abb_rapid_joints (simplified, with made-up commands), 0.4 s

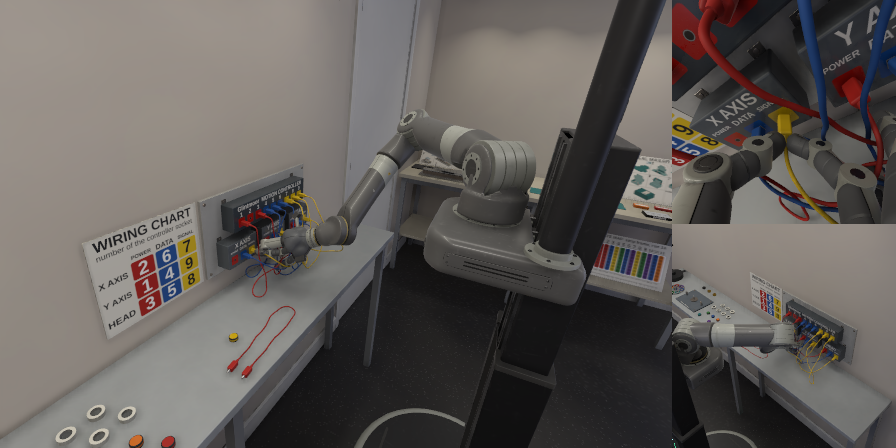R joints 55 84 43 117 -9 -56 96, 686 -9 950, 89 20 -42, -12 -78 -62, 0, tips 0 -10 175, 30 95 176, 0 12 177, -30 99 175. Torso joints 949. Base. Camera 68 831 1523, 36 -84 -41, -91 -42 6
MoveAbsJ [54.7,83.6,42.6,117.2,-9.2,-56.3,96.3], v10, fine, tool0;
g_MoveTo 0.0;
Set_thumb [0.0,-10.4,174.9];
Set_index [30.3,95.1,176.2];
Set_middle [0.0,12.2,177.2];
Set_ring [-30.3,99.1,174.8];
Set_torso [949.4];
Set_base [0.0,0.0,0.0];

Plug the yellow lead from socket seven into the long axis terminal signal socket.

MoveAbsJ [54.8,84.0,42.1,117.6,-9.9,-58.2,96.9], v10, fine, tool0;
Set_thumb [0.0,14.4,160.6];
Set_index [30.3,98.5,174.3];
Set_middle [0.0,-28.4,152.9];
Set_ring [-30.3,101.5,173.4];
Set_torso [951.9];
Set_base [0.9,0.0,0.0];
